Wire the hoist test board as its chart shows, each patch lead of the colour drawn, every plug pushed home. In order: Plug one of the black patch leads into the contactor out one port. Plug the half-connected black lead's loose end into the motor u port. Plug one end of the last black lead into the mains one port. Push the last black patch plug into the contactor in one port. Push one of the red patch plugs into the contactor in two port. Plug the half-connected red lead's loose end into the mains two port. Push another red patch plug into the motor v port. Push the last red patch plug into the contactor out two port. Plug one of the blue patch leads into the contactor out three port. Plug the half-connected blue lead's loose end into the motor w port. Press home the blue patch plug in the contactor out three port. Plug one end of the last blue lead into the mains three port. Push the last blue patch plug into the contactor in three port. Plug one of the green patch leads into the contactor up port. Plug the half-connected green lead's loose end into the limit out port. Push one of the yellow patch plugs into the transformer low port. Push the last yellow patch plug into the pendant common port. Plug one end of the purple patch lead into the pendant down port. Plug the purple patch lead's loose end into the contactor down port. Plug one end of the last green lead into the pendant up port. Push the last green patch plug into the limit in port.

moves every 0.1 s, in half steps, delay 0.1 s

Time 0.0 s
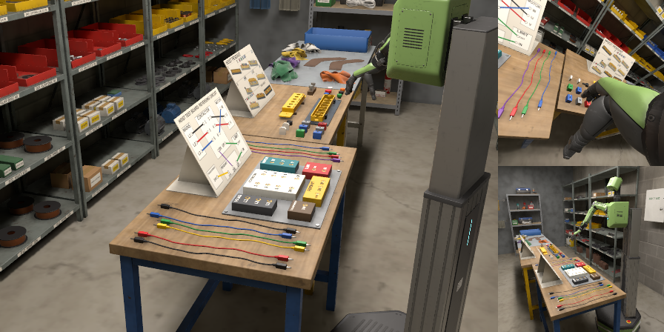C524 R614665811500600500420500560096t515488623i521606624m504606625r487607622e674558782

hold
Rm500498500
Ri498500500m500481499r500489501
Ri496500500m500456485r500458494
Ri495500500m502444462r502436467
Rm502458456r503448447
Ri498500500m502482468r502477457
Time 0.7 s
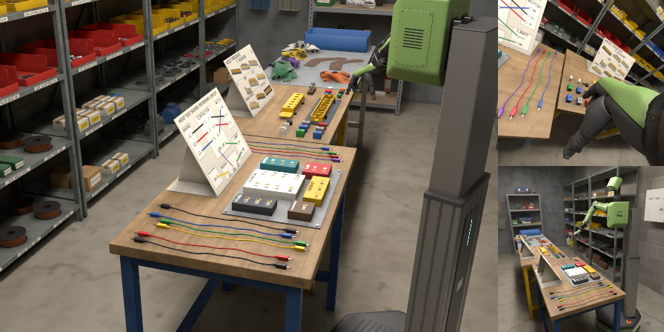C524 R614665811500600500420500560073t515488623i516605624m505548592r489543592e674558782

Rr501496478
Rm500499494r500499493
Rm500500496r500500495
B500500502
Rm500500498r500501498 B500500506
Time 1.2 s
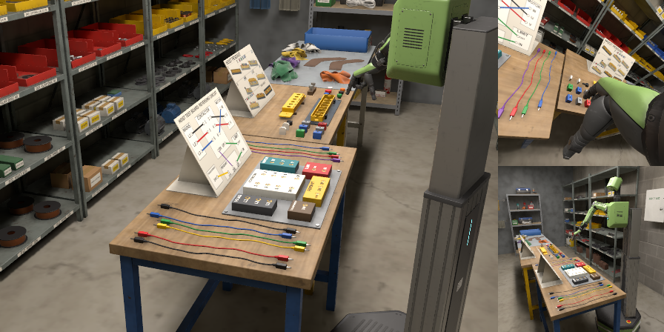C524 R614665811500600500420500560072t515488623i516605624m506544575r490540567e674558782

B500500512
B500500518
B500500525
R498500499 B500500531
B500500536
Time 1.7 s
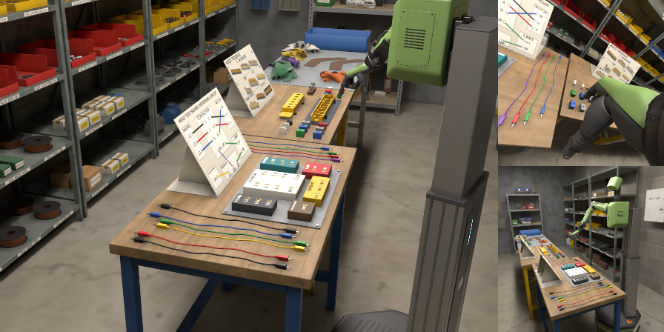C524 R603665809500600500416500554072t515488623i516605624m506544574r490540566e665558785

B500500541
B500500547
R498498498 B500500552
B500500557
B500500561
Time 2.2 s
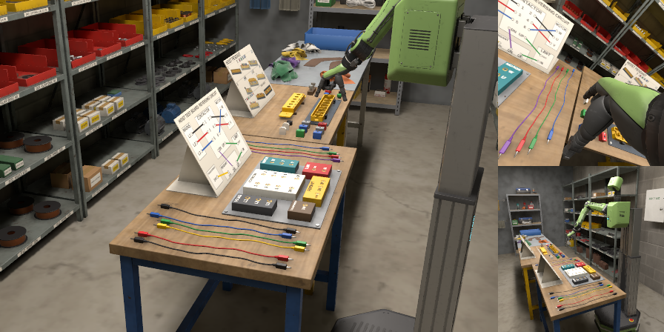C524 R577665801500600500408500539072t515488623i516605624m506544574r490540566e642558788

B500500566
B500500570
B500500574
B500500577
B500500580
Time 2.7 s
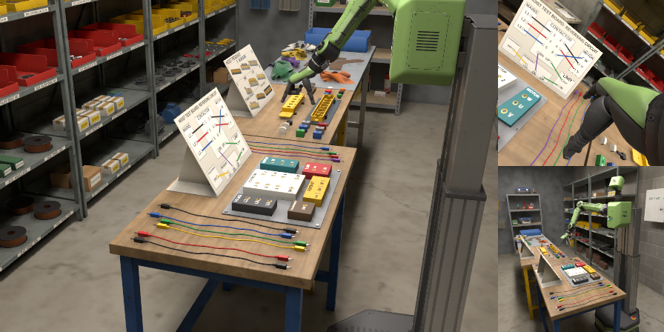C524 R542665780500600500401500514072t515488623i516605624m506544574r490540566e609558785

B500500582
B500500585
B500500586
R499498497 B500500588
B500500588
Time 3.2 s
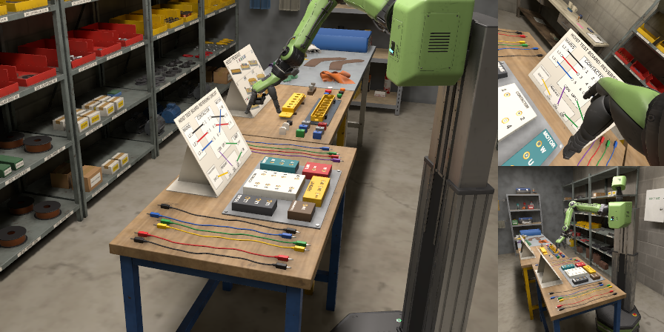C524 R509665745500600500401500483072t515488623i516605624m506544574r490540566e571558770

B500500589
B500500589
B500500589
B500500589
B500500587
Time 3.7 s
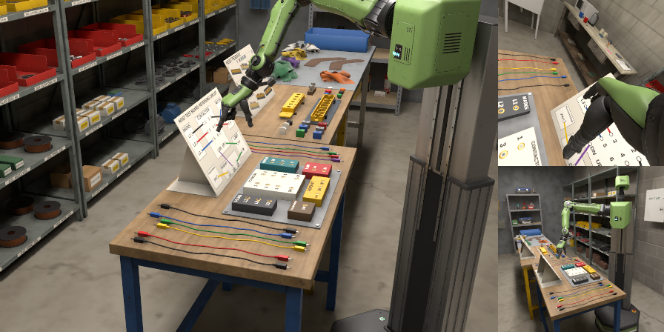C524 R487665700500600500412500452072t515488623i516605624m506544574r490540566e538558743

B500500585
B500500583
B500500581
R501500502 B500500578
B500500574
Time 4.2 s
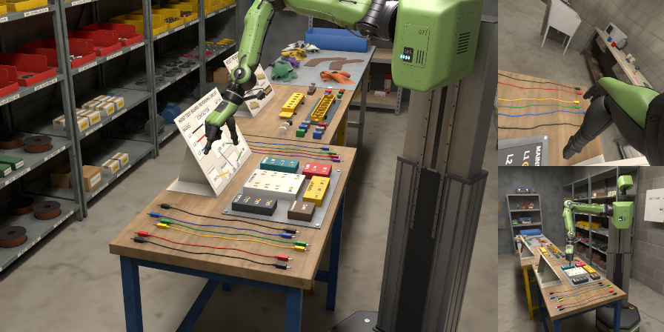C524 R482665654500600500430500428072t515488623i516605624m506544574r490540566e517558710

B500500570
B500500566
B500500562
B500500558
B500500553
